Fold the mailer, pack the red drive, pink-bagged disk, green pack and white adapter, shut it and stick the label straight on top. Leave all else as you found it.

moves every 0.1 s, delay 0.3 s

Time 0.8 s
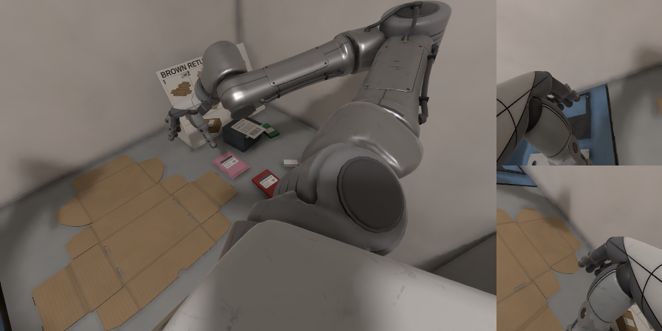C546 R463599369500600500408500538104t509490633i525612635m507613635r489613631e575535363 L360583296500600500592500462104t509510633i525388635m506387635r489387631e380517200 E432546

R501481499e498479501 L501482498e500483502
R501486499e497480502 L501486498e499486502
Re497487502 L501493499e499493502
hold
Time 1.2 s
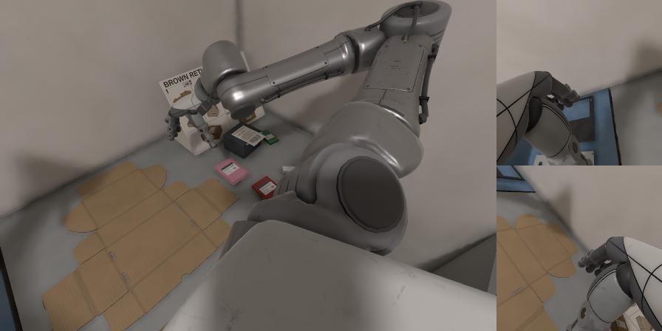C546 R463599369500600500408500538104t509490633i525612635m507613635r489613631e575534363 L360583296500600500592500462104t509510633i525388635m506387635r489387631e380517200 E432546

hold
hold
hold
B500500499
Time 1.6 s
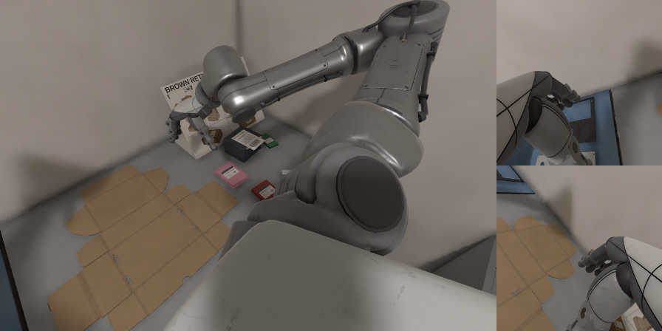C546 R463600369500600500408500538104t509490633i525612635m507613635r489613631e575534363 L360585296500600500592500462104t509510633i525388635m506387635r489387631e380518200 E432546

B498498491
B495495477
B492493461
B490490448
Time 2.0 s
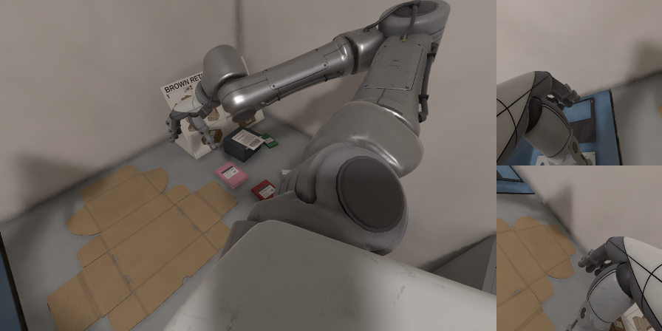C546 R463600369500600500408500538104t509490633i525612635m507613635r489613631e575534363 L360585296500600500592500462104t509510633i525388635m506387635r489387631e380518200 E432546

B488488439
B487488435
B487488434
B488489439
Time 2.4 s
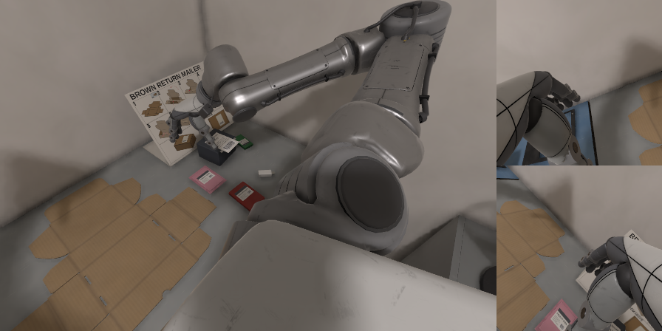C546 R463600369500600500408500538104t509490633i525612635m507613635r489613631e575534363 L360584296500600500592500462104t509510633i525388635m506387635r489387631e380518200 E432546

B489490449
B492492461
B496496476
hold
